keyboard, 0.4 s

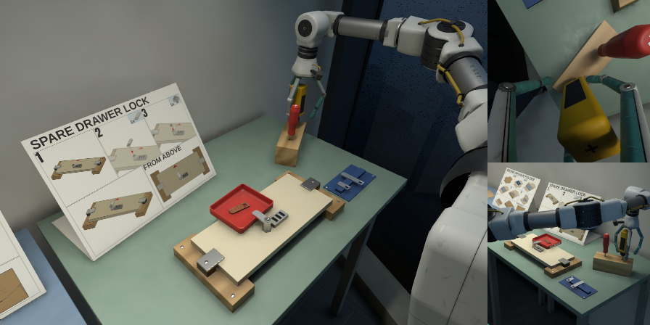R 206 513 1004, 0 100 0, -99 0 15, 78, tips 0 -44 199, 42 24 200, -38 22 199. Base. Camera 625, 2 58 81, 100 -3 0

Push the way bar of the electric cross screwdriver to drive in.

> a8 r15 s11 x7 thumb 0 8 0 index 5 4 1 middle 6 -4 0
